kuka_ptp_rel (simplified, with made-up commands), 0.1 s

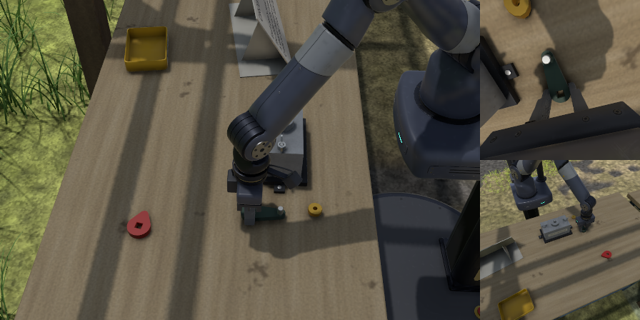R joints -32 57 76 0 46 32, 500 271 14, 1 0 -100, 1 100 0, 35. Torso joints 564. Base. Camera 471 964 958, 5 -66 -75, -100 -6 -1

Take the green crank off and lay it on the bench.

PTP_REL {A1 -0.06, A2 0.12, A3 -0.10, A4 -0.02, A5 -0.01, A6 0.07}
GRIP(0.0)
